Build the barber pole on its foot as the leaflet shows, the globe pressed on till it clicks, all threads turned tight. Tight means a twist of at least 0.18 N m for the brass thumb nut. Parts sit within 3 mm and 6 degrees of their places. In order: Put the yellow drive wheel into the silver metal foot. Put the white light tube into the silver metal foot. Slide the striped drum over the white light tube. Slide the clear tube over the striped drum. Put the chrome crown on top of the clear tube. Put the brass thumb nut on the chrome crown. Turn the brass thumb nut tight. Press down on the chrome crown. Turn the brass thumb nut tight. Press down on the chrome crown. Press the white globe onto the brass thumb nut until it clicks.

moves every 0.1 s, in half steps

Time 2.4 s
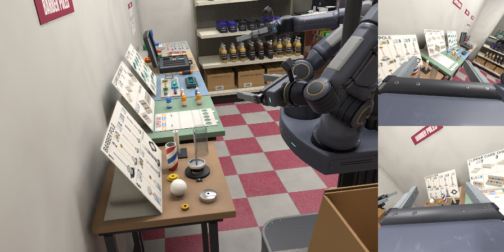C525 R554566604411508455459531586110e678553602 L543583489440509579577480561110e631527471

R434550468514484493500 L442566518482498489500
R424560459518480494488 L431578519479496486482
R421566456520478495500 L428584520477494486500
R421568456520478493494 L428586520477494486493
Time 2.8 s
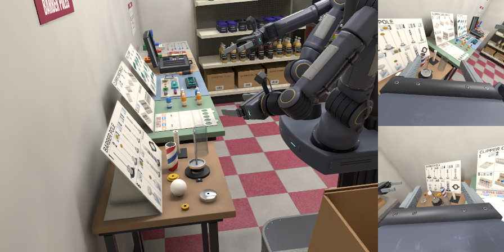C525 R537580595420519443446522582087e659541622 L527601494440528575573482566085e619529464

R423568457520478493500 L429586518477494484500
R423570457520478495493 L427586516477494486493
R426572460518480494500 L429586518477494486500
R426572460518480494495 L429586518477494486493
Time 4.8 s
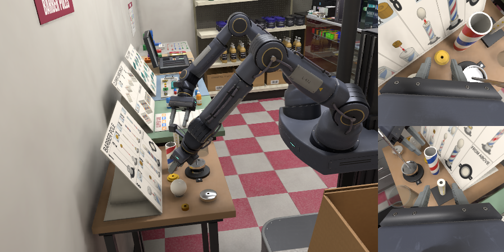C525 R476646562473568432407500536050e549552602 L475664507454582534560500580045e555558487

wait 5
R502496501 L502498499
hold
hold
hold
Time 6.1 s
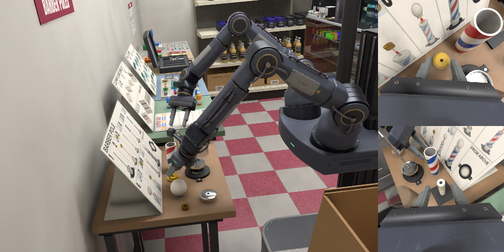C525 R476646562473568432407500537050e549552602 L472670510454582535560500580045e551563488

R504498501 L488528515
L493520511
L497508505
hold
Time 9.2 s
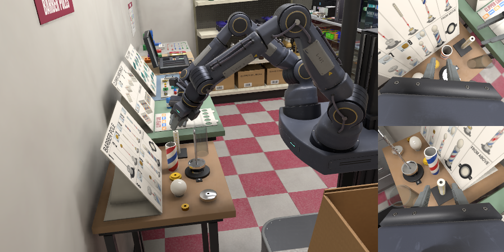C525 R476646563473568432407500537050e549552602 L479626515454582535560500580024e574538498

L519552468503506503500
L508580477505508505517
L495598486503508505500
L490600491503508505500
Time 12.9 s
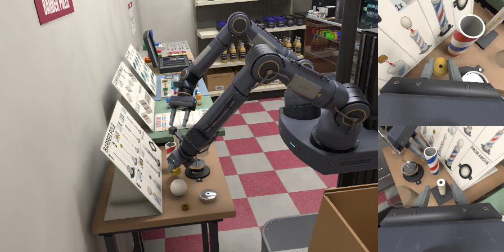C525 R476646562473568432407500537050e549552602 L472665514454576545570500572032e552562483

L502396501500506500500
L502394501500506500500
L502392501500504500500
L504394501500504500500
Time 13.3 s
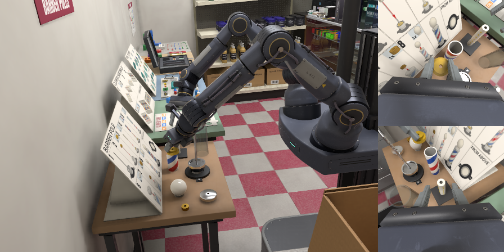C525 R476646562473568432407500537050e549552602 L472643514456577547572500569032e561550488

L509392505500506500500
L523402508500506500500
L552424516500506500500
L576448524500506500500
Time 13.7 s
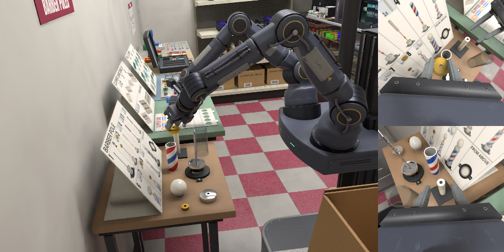C525 R476646562473568432407500537050e549552602 L477623516457577548575500566032e572540489

L585480529
L576504526500504500500
L551526518500504500500
L527534509500504500500
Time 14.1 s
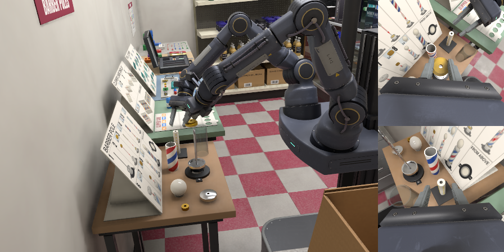C525 R476646562473568432407500537050e549552602 L491622521458576549577500564032e582534487

L512526503
hold
hold
hold
hold
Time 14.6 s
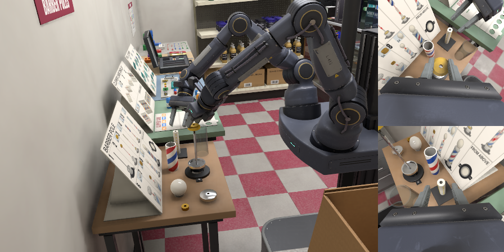C525 R476646562473568432407500537050e549552602 L493626522459576550577500563032e581535487

L502502501
L501504502
L501506502
L502508501
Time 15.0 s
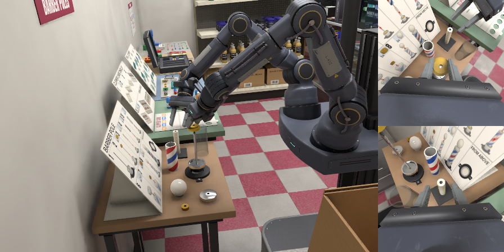C525 R476646562473568432407500537050e549552602 L493627522459576550577500564032e580535487

L502508499
L504508501497500503500
L504508501
L504508501497500505500
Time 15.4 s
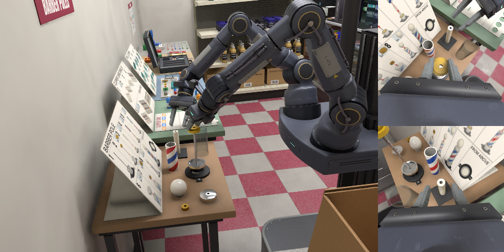C525 R476646562473568432407500537050e549552602 L493629522458577549577502563032e579535487

L504508501
L504508501497500503500
L504508501
L504508501
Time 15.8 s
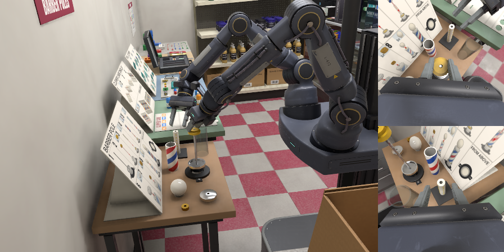C525 R476646562473568432407500537050e549552602 L493631522456576547577506564032e579536486

L502510501503500495500
L501508498506500491500
L501506498506500493500
hold
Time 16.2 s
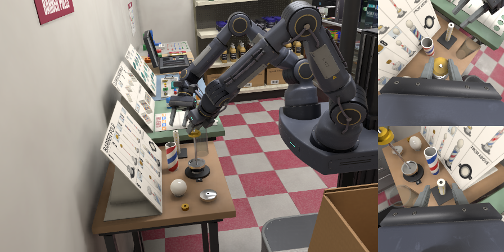C525 R476646562473568432407500537050e549552602 L493633522459577550577500563031e577537486

hold
L502520501
L502544501
L502568499e459532491
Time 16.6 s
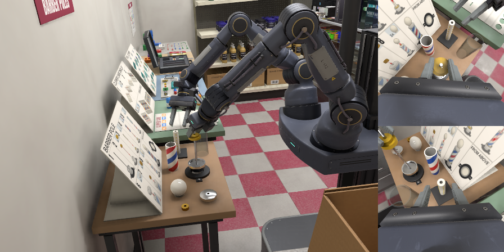C525 R476646562473568432407500537050e549552602 L493638522459577550577500564031e574539485

L502580499
L502586501
L502582499
L502570499
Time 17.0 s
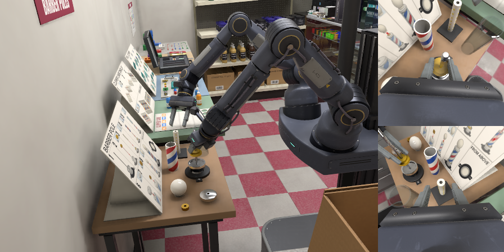C525 R476646562473568432407500537050e549552602 L493653522459577550577500564031e564549480

L502556499
L502538501
L502524501500500500510
L504512501500500500508
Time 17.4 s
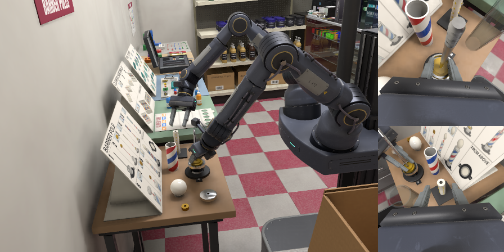C525 R476646562473568432407500537050e549552602 L493665522459577550577500564031e559556476

hold
hold
hold
hold
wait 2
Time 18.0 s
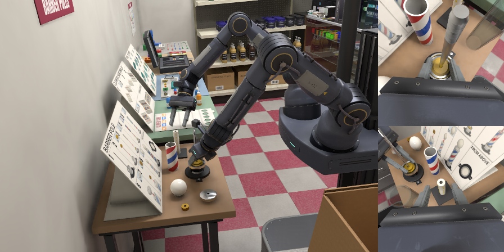C525 R476646562473568432407500537050e549552602 L493666522459577550577500564039e559556475

R498520491 L512480487
R494544482 L522462473500500500507
R494558476 L528456456500498500500
R492558475 L531468444502492501519
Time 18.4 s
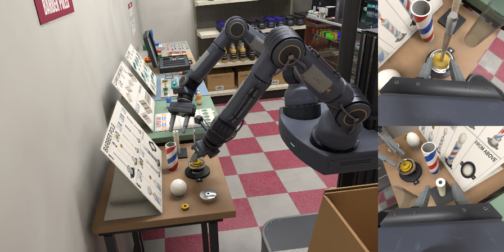C525 R475654559473568432407500536050e545557601 L497660517459577549577500564039e564550474

R492556475 L531488421503484503500
R494548478 L532508405503478503521
R496536484 L529520398503476503500
R498524491500500500462 L529522398503474505511
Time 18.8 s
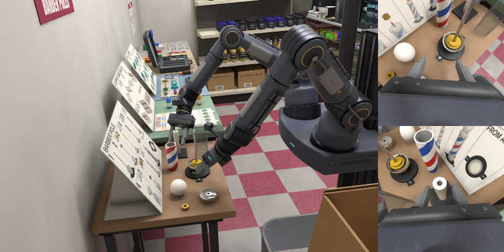C525 R473664555473568432407500536050e540565599 L502659501452575545568500573070e573550459

R499512496 L529522398503474505500e538522427
L530522402503474503505e533516447
L522518423501480502500
L516512446501486502500
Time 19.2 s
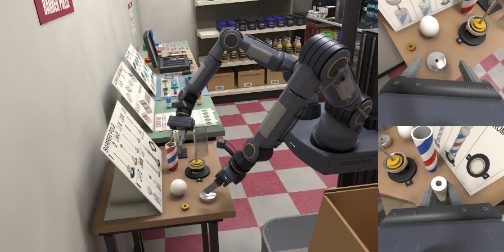C525 R473666554473568432407500536025e539566599 L508665478441572536552500585086e580554447

L509506473
L505500491
hold
hold
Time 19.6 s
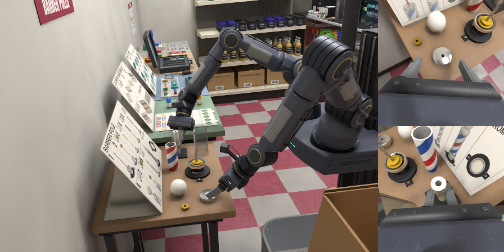C525 R473666554473568432407500536020e539566599 L509665474440572535550499587086e581554445

hold
hold
hold
L501498504
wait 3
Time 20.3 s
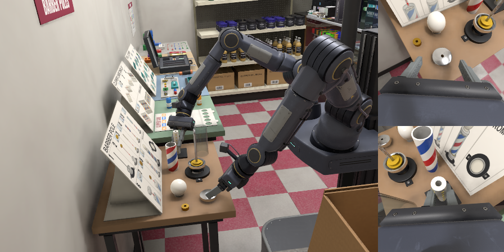C525 R473666554473568432407500536020e539566599 L509665475440572535550500587086e581554445

R502476501
R502452501
R505434497
R506428493500502500500
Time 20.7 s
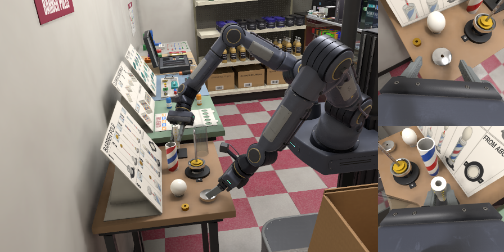C525 R473660554473568432407500536020e543561598 L509665475440572535550500587086e581554445

R510414484500504500500
R518406472500504500500e549440478
R526408457500506500500e553442471
R531414444500506500500
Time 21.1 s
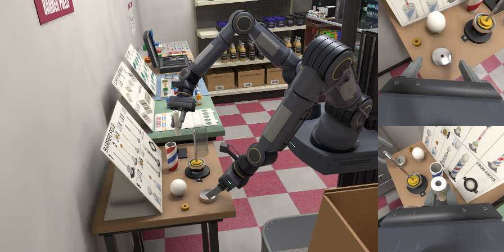C525 R476639548471568433408500540020e553548594 L509665475440572535550499587086e581554445

R538422436500506500500
R542428428500506500500
R542430426500506500500
R540434428498504499500
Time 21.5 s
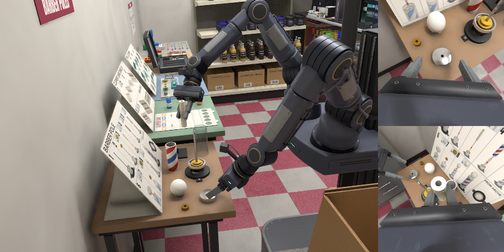C525 R483626535468568434410500544020e565538589 L509665475440572535550499587086e581554445

R541450430498504499500
R538472434500506500500
R532496449
R524514463500502500500
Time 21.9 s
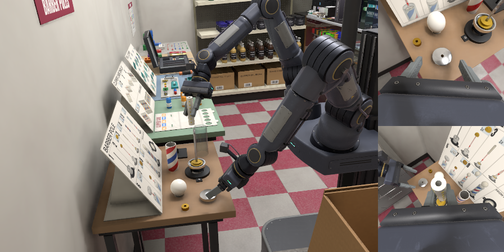C525 R492618519466568435412500547020e573535583 L509665475440572535550499587086e581554445

R513512481
R505504495
hold
hold
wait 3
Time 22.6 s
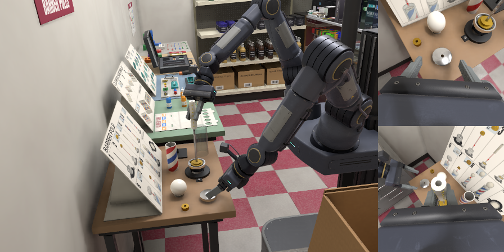C525 R493619517466568435412501547020e572535582 L509665475440572535550499587086e581554445

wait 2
R501500502
R501502502
R499506502498502501500
R501508502
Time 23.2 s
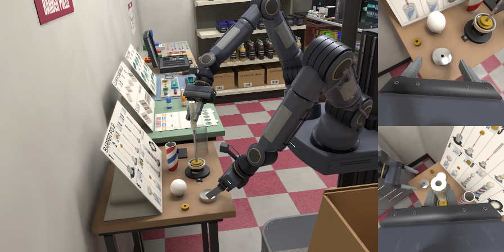C525 R493620517465568435412501548020e572535583 L509665475440572535550499587086e581554445

R501508504
R501506504499500498500
R499508502
R499508504499500496500
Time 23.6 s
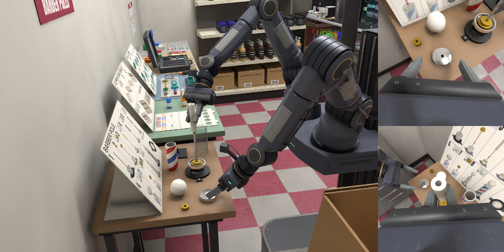C525 R493622517466567435412502548020e570536583 L509665475440572535550499587086e581554445

R499508504
R499508504499500498500
R499508504
R499508504498500499500
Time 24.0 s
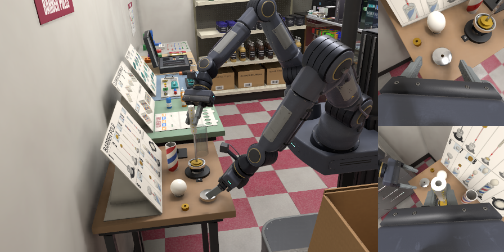C525 R493624517467568434412505548020e568537583 L509665475440572535550499587086e581554445

R501508502499500502500
R503508503503500505500
R506508502504500507500
hold
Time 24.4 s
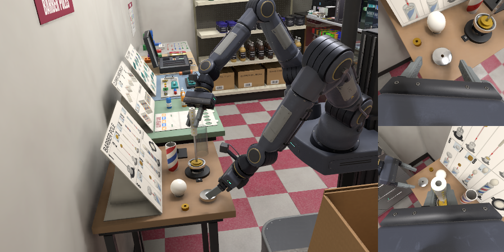C525 R493627517465568435412501548020e568537583 L509665475440572535550499587086e581554445

R504500501501500502500
hold
R503498503
R503502503
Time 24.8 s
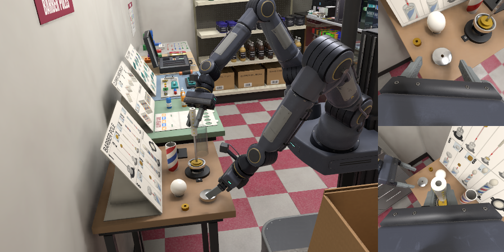C525 R493627517465568435412500548020e568537583 L509665475440572535550499587086e581554445

R501520502
R502540501e474518497
R502560501e461528500
R502574501e448538509
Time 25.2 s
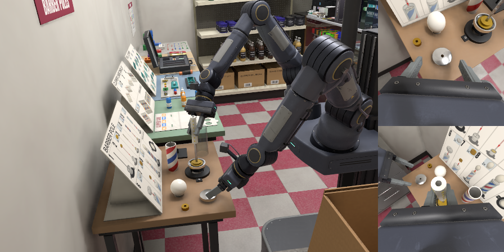C525 R493635517465568435412500548020e563541583 L509665475440572535550499587086e581554445

R501578502e443544514
R503576503e444546514
R503560503
R503544503
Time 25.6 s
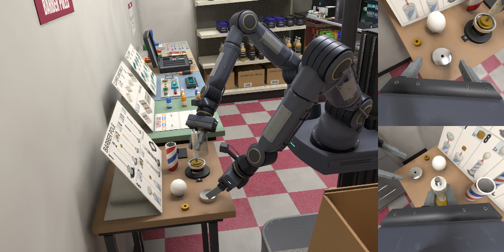C525 R493651517465568435412500548020e552550586 L509665475440572535550500587086e581554445

R503532503
R501520502500500500516
R502510501
hold
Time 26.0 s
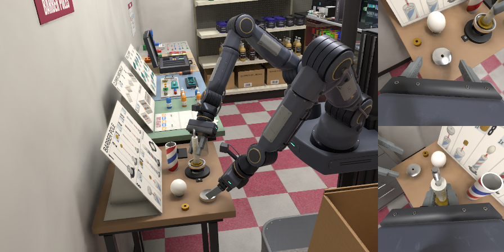C525 R493656517465568435412501548031e549553586 L509665475440572535550499587086e581554445

hold
hold
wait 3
R511482520500500500503
R519464536500500500509
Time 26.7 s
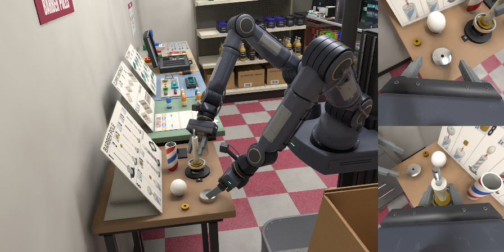C525 R493655517465568435412501548036e550552587 L509665475440572535550499587086e581554445

R522450549
R517448554500500500524
R487456558
R454472558500500500515
